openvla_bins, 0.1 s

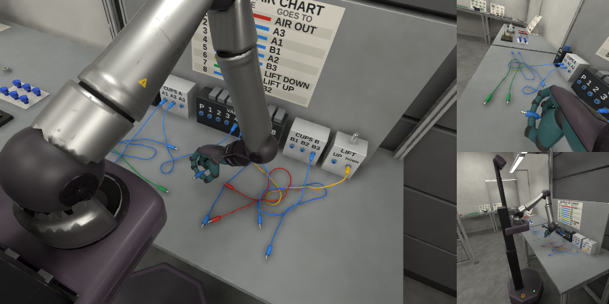R -84 69 760, -40 74 54, -59 -66 46, 2, tips 18 34 106, 21 56 108, 7 45 62, -10 43 56, -22 42 50. Base. Camera 1584, 7 -65 -76

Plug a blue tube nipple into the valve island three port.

129 123 131 129 136 139 0 128 128 128 128 128 128 128 128 128 128 128 128 128 128 128 128 128 128
